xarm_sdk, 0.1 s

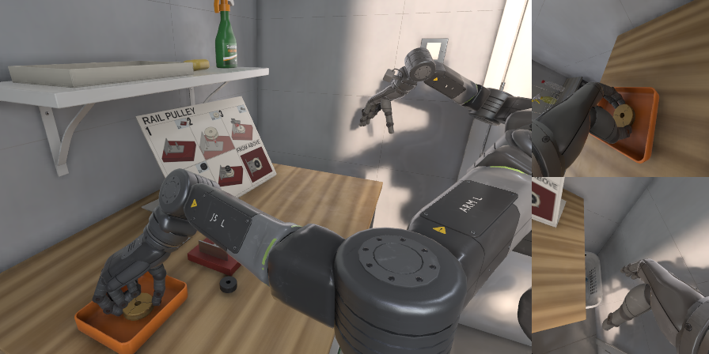R 566 -84 184, 0 0 -100, 100 0 0, 96, tips 15 -12 123, 21 106 124, 4 106 125, -13 107 122, -28 104 102. L 356 722 21, 0 0 -100, -30 -95 0, 43, tips 15 -18 124, 24 -76 125, 7 -77 125, -10 -43 56, -22 -42 51. Base. Camera -93 742 419, 79 -48 -39, -52 -86 0
right.set_servo_cartesian([566.0, -84.5, 184.0, -179.9, 0.1, 90.0])
right.set_gripper_position(850)
right.move_thumb(15.0, -12.0, 123.1)
right.move_index(21.1, 105.6, 124.2)
right.move_middle(4.0, 106.3, 125.3)
right.move_ring(-12.5, 106.7, 121.6)
right.move_little(-28.1, 104.4, 102.2)
left.set_servo_cartesian([356.3, 721.7, 20.7, -179.8, 0.3, -17.4])
left.set_gripper_position(380)
left.move_thumb(15.0, -18.3, 124.3)
left.move_index(23.9, -75.9, 125.4)
left.move_middle(6.6, -76.7, 125.1)
left.move_ring(-10.4, -42.6, 55.6)
left.move_little(-22.1, -42.3, 50.7)
base.move(0.0, 0.0, 0.0)

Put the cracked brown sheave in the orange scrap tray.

right.set_servo_cartesian([565.9, -84.3, 184.0, -179.8, 0.1, 90.0])
left.set_servo_cartesian([356.5, 721.8, 20.1, -179.9, 0.3, -17.4])
left.set_gripper_position(389)
left.move_thumb(15.0, -17.1, 124.3)
left.move_index(23.9, -76.8, 125.4)
left.move_middle(6.6, -77.8, 125.2)
left.move_ring(-10.6, -42.9, 55.4)
left.move_little(-21.5, -41.8, 51.1)
